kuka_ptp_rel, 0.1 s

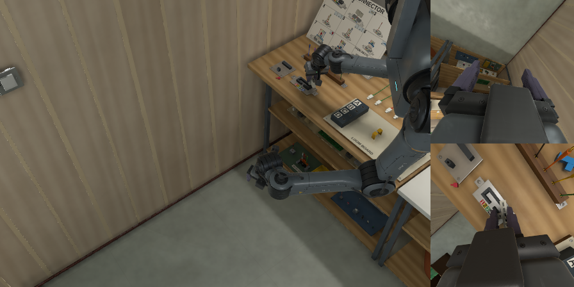R joints -21 2 30 97 10 -64 40, 260 -540 72, 11 -36 -93, -97 -24 -2, 22. L joints 6 -8 7 86 -70 -81 128, 446 103 136, 10 -28 -95, 90 -39 21, 94. Torso joints 618. Base. Camera 424 1053 1496, 12 -63 -76, -99 -12 -6

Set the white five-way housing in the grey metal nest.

R: PTP_REL {A1 -0.47, A2 0.89, A3 0.86, A4 -0.76, A5 -4.79, A6 3.55, A7 -2.33}
R: GRIP(0.2)
